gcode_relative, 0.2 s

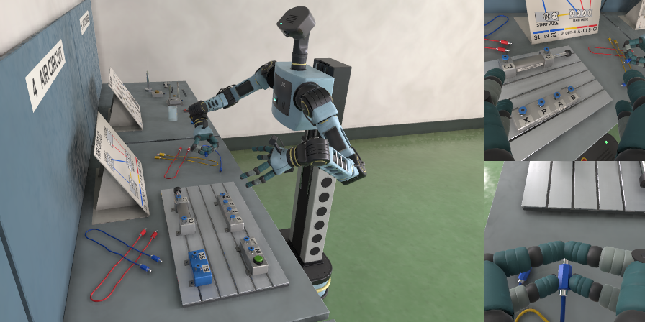R 447 34 912, -5 72 -69, 100 7 1, 0, tips 19 -4 107, 19 6 107, -19 11 108, -19 -12 107. L 374 433 1059, 68 -59 -44, -52 -81 28, 112, tips 19 66 131, 19 -66 131, -19 -66 131, -19 66 131. Base. Camera 704 1392 1586, -26 -85 -45, -96 27 4

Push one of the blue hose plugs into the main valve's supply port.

T1 G91 G1 X0.9 Y5.4 Z20.1 A-5.3 B-0.5 C5.4 S0.0
